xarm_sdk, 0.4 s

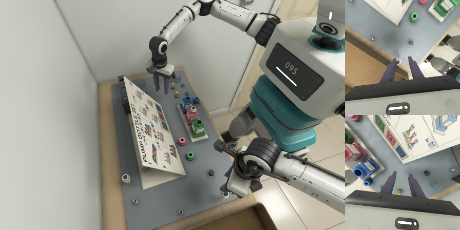R 520 -319 116, 0 0 -100, 71 -71 0, 43. L 429 219 152, 3 -4 -100, -72 -70 1, 42. Base. Camera 645 308 754, -16 -57 -81, -96 30 -1
right.set_servo_cartesian([519.6, -318.6, 116.0, 179.9, -0.2, 45.0])
right.set_gripper_position(288)
left.set_servo_cartesian([429.2, 218.9, 152.4, 179.5, -2.7, -45.7])
left.set_gripper_position(279)
base.move(0.0, 0.0, 0.0)

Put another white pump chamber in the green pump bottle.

right.set_servo_cartesian([519.7, -318.5, 116.0, 179.9, -0.1, 45.0])
left.set_servo_cartesian([430.8, 244.8, 139.6, 179.9, 0.0, -45.2])
